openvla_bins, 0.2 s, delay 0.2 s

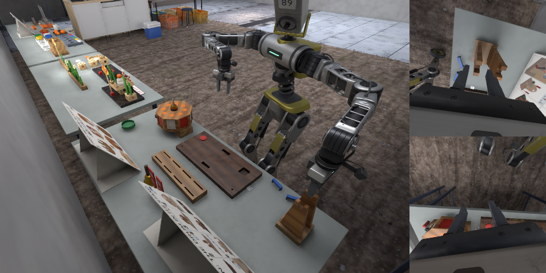R 106 -262 1255, 2 77 63, 84 33 -43, 50. L 358 173 720, 1 78 63, -77 41 -49, 38. Base. Camera 800, -1 -78 -63

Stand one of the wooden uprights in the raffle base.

128 128 128 128 128 128 115 129 138 137 128 128 128 89 128 128 128
